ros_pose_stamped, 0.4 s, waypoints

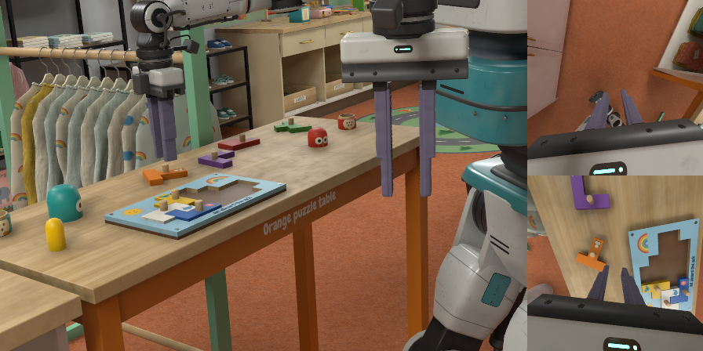R 573 -334 70, 0 0 -100, -34 94 0, 29. L 369 362 173, 0 0 -100, 91 -42 0, 29. Camera 692 1131 430, -20 -94 -28, -97 23 -7
right_pose: {position: {x: 0.5728, y: -0.3340, z: 0.0698}, orientation: {x: -0.172, y: 0.985, z: 0.002, w: 0.001}}
right_gripper: {position: 0.0295}
left_pose: {position: {x: 0.3693, y: 0.3619, z: 0.1732}, orientation: {x: 0.842, y: 0.540, z: -0.001, w: 0.001}}
left_gripper: {position: 0.0295}

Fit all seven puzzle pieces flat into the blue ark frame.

right_pose: {position: {x: 0.5726, y: -0.3973, z: 0.0539}, orientation: {x: -0.139, y: 0.990, z: -0.003, w: 0.000}}
left_pose: {position: {x: 0.3694, y: 0.3619, z: 0.1731}, orientation: {x: 0.841, y: 0.541, z: -0.001, w: 0.000}}
